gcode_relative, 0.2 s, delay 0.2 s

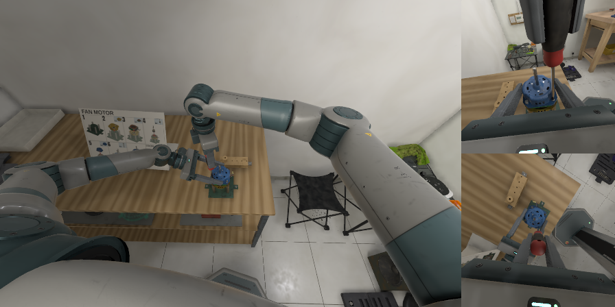R 493 210 1108, 0 -1 -100, -82 -58 0, 31. L 531 188 973, 23 -85 -47, -97 -25 0, 83. Base. Head 16 51. Camera 129 25 1643, 61 18 -78, 28 -96 0

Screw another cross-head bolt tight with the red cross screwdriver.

T1 G91 G1 X0.3 Y0.4 Z5.7 A0.0 B0.1 C22.3 S0.1
T2 G91 G1 X0.0 Y0.0 Z0.0 A0.0 B0.0 C0.0 S72.5
